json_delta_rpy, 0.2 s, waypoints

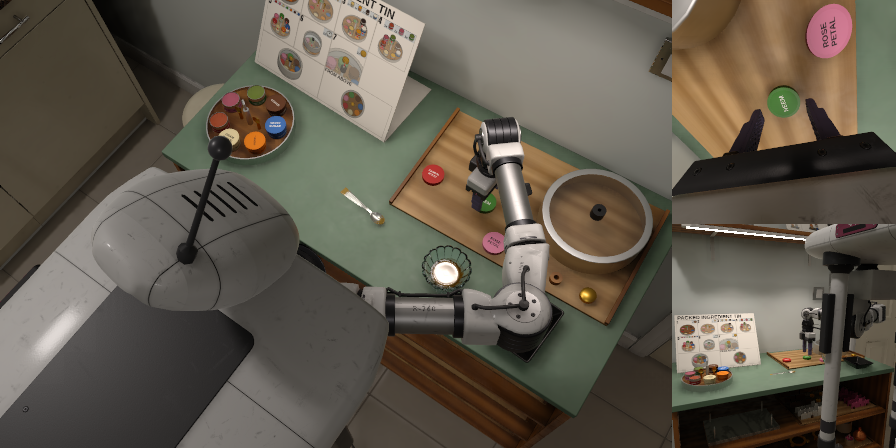R 724 -113 50, 0 -1 -100, -100 8 0, 59. Base. Camera 45 -337 1312, 31 32 -89, 58 -81 -9

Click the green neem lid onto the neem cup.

{"arm": {"position": {"x": 0.1, "y": -1.5, "z": -7.0}, "rotation": {"roll": -0.2, "pitch": -0.1, "yaw": 0.0}}, "base": {"forward": -0.2, "left": 0.0, "turn_left": 0.0}}
